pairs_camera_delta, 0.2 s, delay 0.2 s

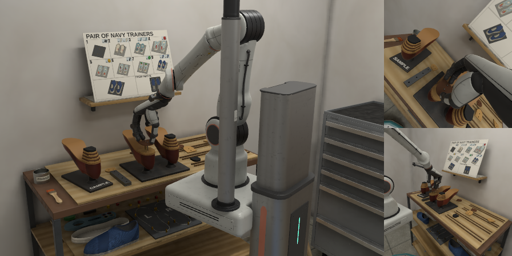R -189 41 1733, 0 96 29, -80 -18 58, 42, tips 21 37 176, 33 103 177, 9 99 178, -14 60 80, -31 60 72. Base. Camera 717, 0 -96 -29

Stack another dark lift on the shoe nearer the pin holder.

position x=-1 y=+17 z=+5 grip=-15 thumb thumb_x=+1 thumb_y=+11 thumb_z=-2 index index_x=+0 index_y=-2 index_z=+0 middle middle_x=+0 middle_y=-7 middle_z=-2 ring ring_x=+0 ring_y=+0 ring_z=+0 little little_x=+1 little_y=+0 little_z=+0 | base forward=+0 left=+0 turn_left=+0.0
